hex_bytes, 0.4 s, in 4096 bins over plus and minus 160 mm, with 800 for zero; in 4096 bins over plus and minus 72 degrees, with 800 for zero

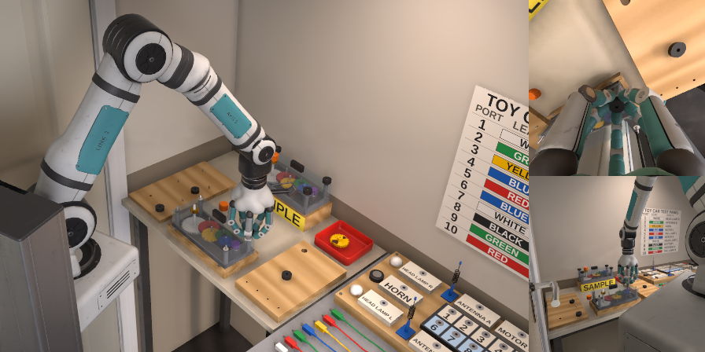R 36 1036 1231, 0 100 1, -67 0 -74, 21, tips 0 -18 146, 17 -5 147, 11 15 146, -11 15 147, -18 -6 147. Base. Camera 1928, 4 58 82, 100 -7 0

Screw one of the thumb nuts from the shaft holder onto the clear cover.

7FA8068007FB800551D888007EB8068247E47FB81C8277FB7E58217F27D47F67FE800800800
